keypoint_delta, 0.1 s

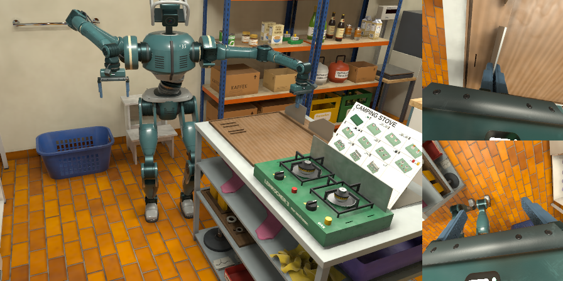R -430 626 1679, 0 100 0, -98 0 -22, 110. L 507 733 1911, 0 100 -1, -92 0 -40, 3. Base. Camera 1662, 2 45 89, 100 -4 0

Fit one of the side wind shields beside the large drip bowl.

R500500500 L500473500504501502496501498 B500500500
